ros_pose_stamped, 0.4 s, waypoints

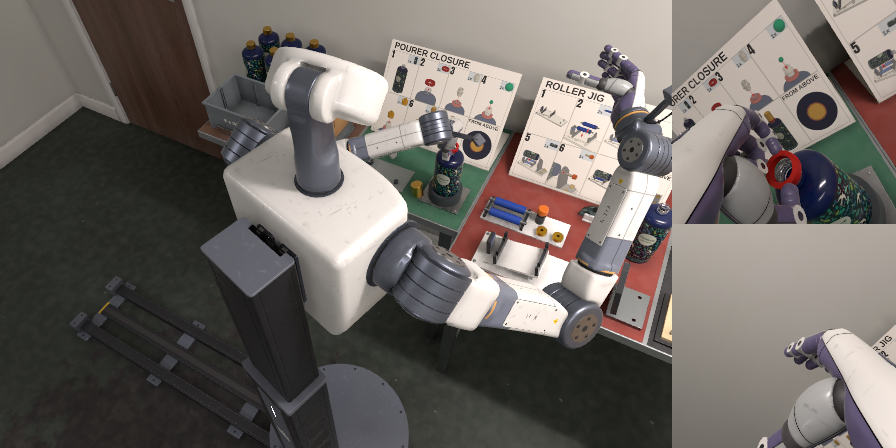R 614 -157 1393, 8 99 13, 100 -7 -5, 96, tips 15 -12 123, 21 106 124, 4 106 125, -13 107 122, -28 104 102. L 613 124 996, 14 5 -99, -93 -35 -15, 20, tips 17 -23 107, 17 -70 108, 6 -45 64, -10 -42 57, -21 -41 52. Base. Camera -311 -470 2012, 40 49 -78, 72 -69 -6
right_pose: {position: {x: 0.6141, y: -0.1568, z: 1.3926}, orientation: {x: -0.498, y: -0.435, z: -0.537, w: 0.524}}
right_gripper: {position: 0.0960}
right_thumb: {thumb_x: 0.0149, thumb_y: -0.0120, thumb_z: 0.1231}
right_index: {index_x: 0.0211, index_y: 0.1056, index_z: 0.1242}
right_middle: {middle_x: 0.0039, middle_y: 0.1063, middle_z: 0.1253}
right_ring: {ring_x: -0.0125, ring_y: 0.1067, ring_z: 0.1216}
right_little: {little_x: -0.0281, little_y: 0.1044, little_z: 0.1022}
left_pose: {position: {x: 0.6134, y: 0.1240, z: 0.9956}, orientation: {x: -0.819, y: 0.569, z: -0.045, w: 0.063}}
left_gripper: {position: 0.0195}
left_thumb: {thumb_x: 0.0170, thumb_y: -0.0227, thumb_z: 0.1067}
left_index: {index_x: 0.0169, index_y: -0.0699, index_z: 0.1077}
left_middle: {middle_x: 0.0063, middle_y: -0.0446, middle_z: 0.0644}
left_ring: {ring_x: -0.0098, ring_y: -0.0420, ring_z: 0.0571}
left_little: {little_x: -0.0214, little_y: -0.0409, little_z: 0.0522}
base: {forward: 0.0000, left: 0.0000, turn_left: 0.000}

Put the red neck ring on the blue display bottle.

right_pose: {position: {x: 0.6142, y: -0.1569, z: 1.3925}, orientation: {x: -0.498, y: -0.435, z: -0.537, w: 0.524}}
left_pose: {position: {x: 0.6126, y: 0.1238, z: 0.9871}, orientation: {x: -0.822, y: 0.569, z: -0.003, w: 0.005}}
left_gripper: {position: 0.0046}
left_thumb: {thumb_x: 0.0168, thumb_y: -0.0256, thumb_z: 0.1058}
left_index: {index_x: 0.0178, index_y: -0.0653, index_z: 0.1066}
left_middle: {middle_x: 0.0063, middle_y: -0.0446, middle_z: 0.0643}
left_ring: {ring_x: -0.0099, ring_y: -0.0418, ring_z: 0.0572}
left_little: {little_x: -0.0207, little_y: -0.0407, little_z: 0.0525}
